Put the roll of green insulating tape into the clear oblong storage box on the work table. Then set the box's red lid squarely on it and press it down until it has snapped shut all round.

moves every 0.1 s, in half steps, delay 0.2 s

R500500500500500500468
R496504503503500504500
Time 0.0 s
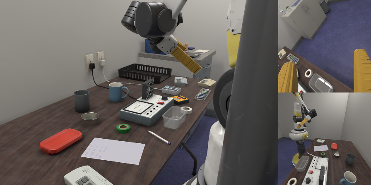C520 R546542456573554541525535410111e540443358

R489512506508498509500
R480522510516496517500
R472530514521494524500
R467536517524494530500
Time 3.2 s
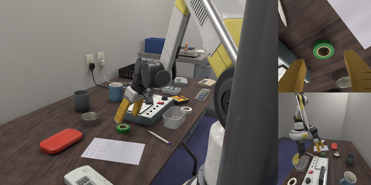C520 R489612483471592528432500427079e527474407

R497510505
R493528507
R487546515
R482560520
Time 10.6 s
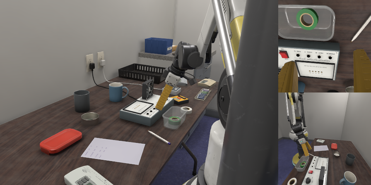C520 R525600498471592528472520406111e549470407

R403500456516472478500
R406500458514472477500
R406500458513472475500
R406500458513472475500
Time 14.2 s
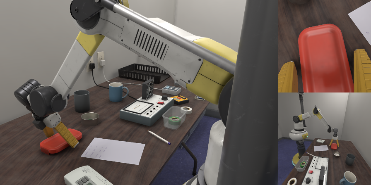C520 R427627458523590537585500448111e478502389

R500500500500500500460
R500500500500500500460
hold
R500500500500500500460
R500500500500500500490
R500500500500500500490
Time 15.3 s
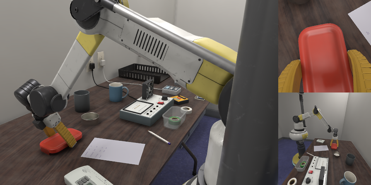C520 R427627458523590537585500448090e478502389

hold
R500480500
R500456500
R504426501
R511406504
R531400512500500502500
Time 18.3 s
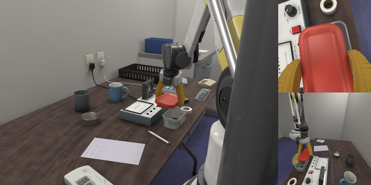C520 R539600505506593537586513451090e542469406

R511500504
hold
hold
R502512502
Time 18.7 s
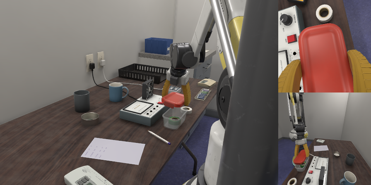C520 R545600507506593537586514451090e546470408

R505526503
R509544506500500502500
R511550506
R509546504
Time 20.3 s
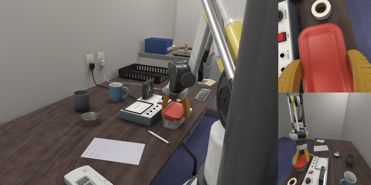C520 R545615508510589544587514453090e545480415

R498512500491500486500
R500508500494500491500
hold
hold
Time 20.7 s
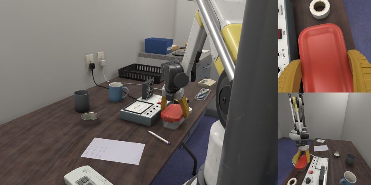C520 R545617508520590538588501452090e541483417

hold
R500500500500500500511
hold
hold
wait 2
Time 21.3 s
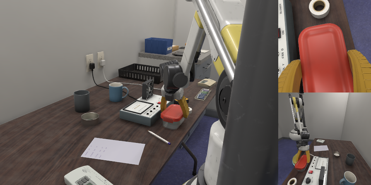C520 R545617508520590538588501452090e541483417

hold
hold
hold
R500482500
R500464502
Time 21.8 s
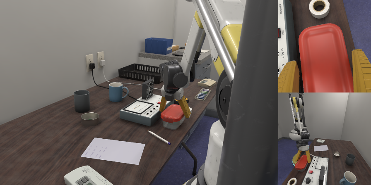C520 R545617508520590538588501452104e541483417

R503456505
R506460511
R506476509
R503490504500500500500
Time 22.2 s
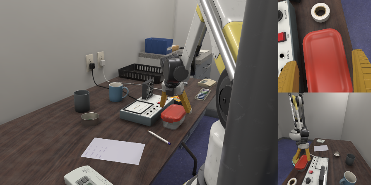C520 R545610509520590538588501452104e541479414

hold
R500500500500500500460
R500500500500500500460
R500500500500500500460
hold
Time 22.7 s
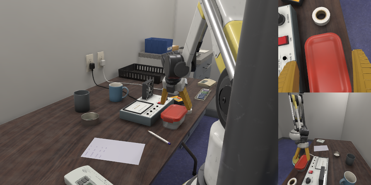C520 R546608510520591538588501452104e542477413

R500500500500500500460
R500500500500500500460
R500500500500500500460
R500500500500500500460
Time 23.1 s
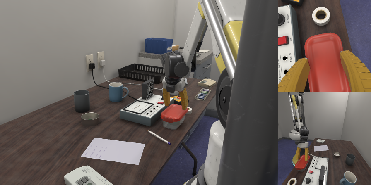C520 R546608510520591538588501452060e542477413

R500500500500500500478
hold
R500502500
R500514500
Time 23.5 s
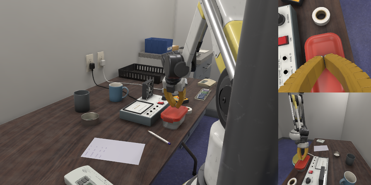C520 R546608510520591538588501452000e542477413

R500528500
R500532500
R500528500
R500524500
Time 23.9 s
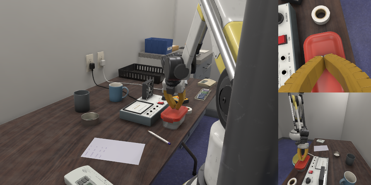C520 R546612510520591538588501452000e542480415

R500528500
R500534500
R500538498
hold
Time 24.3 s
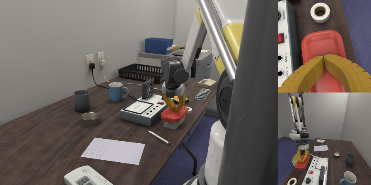C520 R546614510520590538588501452000e541481416

hold
R498534498
hold
R498530498
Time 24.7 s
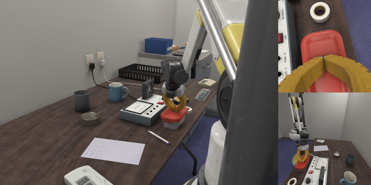C520 R546615510520590538588501452000e542482417

R498518498
R498502498
R498488500
R498470500500500500540
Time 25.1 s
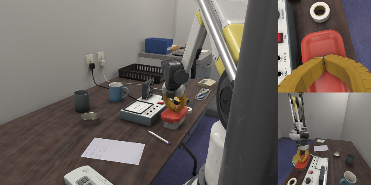C520 R546614510520591538588501452000e542482416

R497442495500500500540
R492418483500500500540
R486408470500500500540
R480410461500500500540
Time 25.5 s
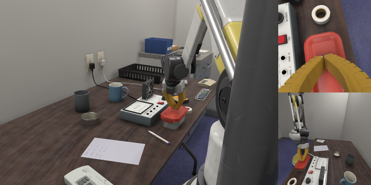C520 R546608509520591537588501452000e542477413

R480426463502500500540
R486446472502500500540
R493472485500500500540
R497490495500500500540
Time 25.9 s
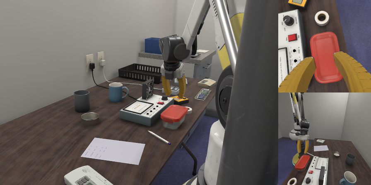C520 R542589502519591538588501452040e541462399

R500500500500500500540
R500502500500500500537
hold
R500500500
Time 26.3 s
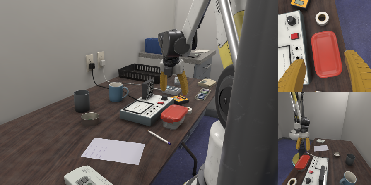C520 R541587501519591538588501452081e541461397

hold
hold
hold
hold
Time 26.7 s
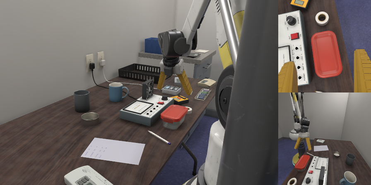C520 R541587501519591538588501452111e541461398

hold
hold
hold
hold
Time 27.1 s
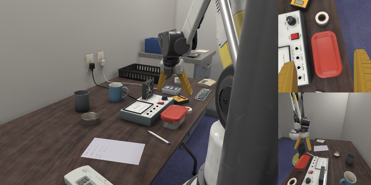C520 R541587501519591538588501452111e541461398

hold
hold
hold
hold
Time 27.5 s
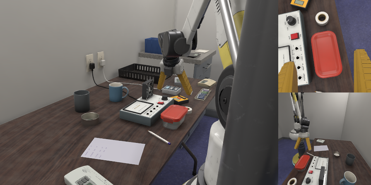C520 R541587501519591538588501452111e541461398

done
